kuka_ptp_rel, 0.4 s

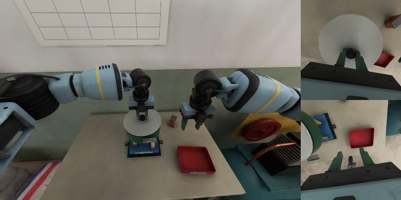R joints 103 46 -84 118 -85 96 -108, 390 -190 269, 0 0 -100, 1 -100 0, 52. L joints 110 13 -97 85 -81 86 -109, 475 21 247, 1 0 -100, 1 -100 0, 27. Torso joints 504. Base. Camera 119 -4 623, 80 -4 -60, -4 -100 0

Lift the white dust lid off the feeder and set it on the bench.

L: PTP_REL {A1 0.37, A2 -0.04, A3 0.32, A4 -0.17, A5 0.33, A6 0.46, A7 -0.10}
L: GRIP(0.0)
